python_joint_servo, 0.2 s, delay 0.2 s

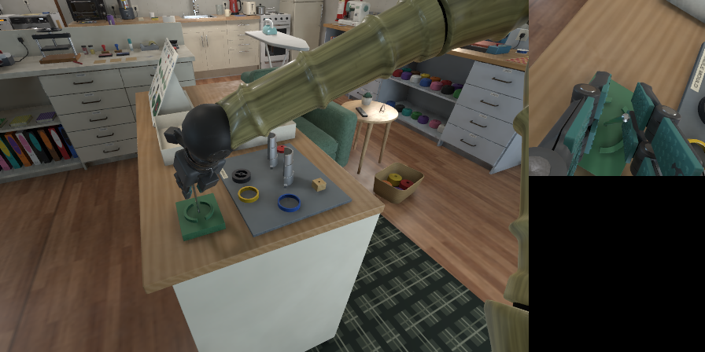R joints 135 29 60 130 80 49 80, 602 47 106, 53 27 -80, 44 -90 0, 24. Torso joints 468. Camera 110 -18 475, 78 -17 -60, -21 -98 0
arm.servo_j([2.354, 0.507, 1.044, 2.263, 1.390, 0.864, 1.388])
arm.gripper.move(0.024)
torso.move(0.468)

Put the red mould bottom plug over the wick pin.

arm.servo_j([2.435, 0.555, 1.087, 2.260, 1.539, 0.895, 1.281])
arm.gripper.move(0.058)
